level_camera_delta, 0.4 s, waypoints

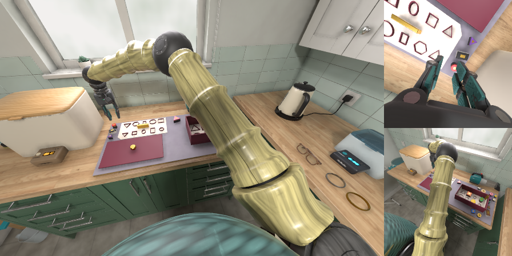R -464 459 622, 1 100 -1, -90 0 -44, 32. Base. Head -20 42. Camera 582, 0 67 74, 100 0 0

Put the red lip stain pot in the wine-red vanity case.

R467535504501498501500 B500500500
